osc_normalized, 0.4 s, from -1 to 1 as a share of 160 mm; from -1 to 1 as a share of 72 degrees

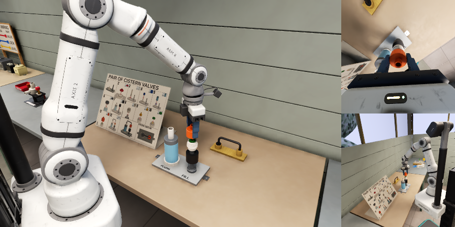R 497 23 202, 0 0 -100, -19 -98 0, 45. Base. Camera 97 -591 679, 40 78 -48, 88 -46 -3

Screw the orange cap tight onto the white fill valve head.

[0.003, 0.000, -0.026, 0.000, 0.000, 0.000, 0.26, 0.000, 0.000, 0.000]
